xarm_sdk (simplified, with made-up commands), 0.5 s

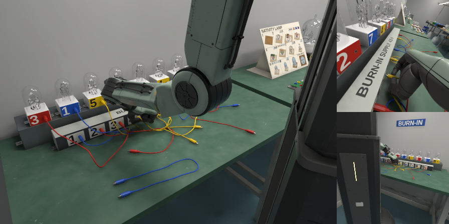R 432 -288 25, 29 -22 -93, -60 -80 0, 0, tips 19 41 129, 25 65 131, 8 54 75, -14 52 67. Base. Camera 9 427 554, 34 -79 -51, -92 -39 0
arm.set_servo_cartesian([432.5, -288.1, 25.0, 179.8, -21.5, -36.9])
arm.set_gripper_position(0)
arm.move_thumb(18.7, 41.4, 128.7)
arm.move_index(24.8, 64.8, 131.3)
arm.move_middle(8.3, 54.5, 75.3)
arm.move_ring(-14.1, 52.3, 67.1)
base.move(0.0, 0.0, 0.0)

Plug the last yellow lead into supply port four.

arm.set_servo_cartesian([437.6, -290.5, 25.4, 179.8, -21.6, -37.9])
arm.move_thumb(22.7, 60.4, 119.0)
arm.move_index(29.3, 45.7, 117.8)
arm.move_middle(8.3, 54.5, 75.4)
arm.move_ring(-13.9, 52.3, 67.3)
base.move(-0.1, 0.0, 0.0)
